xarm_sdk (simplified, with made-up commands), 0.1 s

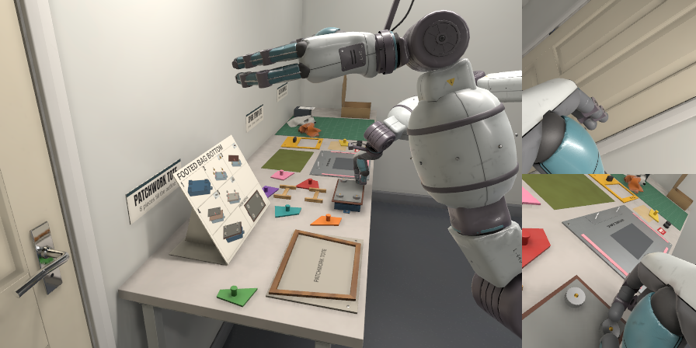R 683 -442 48, 2 1 -100, 26 -97 -1, 9, tips 24 36 133, 27 75 135, 9 55 79. L 838 367 588, 89 -45 -9, -43 -88 19, 119, tips 21 14 152, 30 -130 154, 6 -130 154. Base. Camera 672 1017 636, 26 -89 -36, -96 -28 -1
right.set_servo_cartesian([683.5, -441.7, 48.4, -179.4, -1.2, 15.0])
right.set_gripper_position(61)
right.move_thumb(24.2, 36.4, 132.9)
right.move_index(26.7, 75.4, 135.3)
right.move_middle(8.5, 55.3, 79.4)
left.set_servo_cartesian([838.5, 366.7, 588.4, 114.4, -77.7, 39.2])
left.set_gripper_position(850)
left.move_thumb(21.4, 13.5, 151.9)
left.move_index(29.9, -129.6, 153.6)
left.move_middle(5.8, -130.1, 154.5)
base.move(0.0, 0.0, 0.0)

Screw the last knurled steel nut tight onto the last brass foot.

right.set_servo_cartesian([682.3, -441.3, 46.2, -180.3, -0.1, -14.8])
right.set_gripper_position(0)
right.move_thumb(25.1, 43.2, 130.7)
right.move_index(27.7, 69.3, 132.7)
right.move_middle(8.5, 54.7, 80.1)
left.set_servo_cartesian([839.0, 365.9, 587.7, 114.6, -77.7, 38.9])
left.move_thumb(21.3, 13.5, 151.9)
left.move_index(29.9, -129.5, 153.6)
left.move_middle(5.8, -130.0, 154.5)
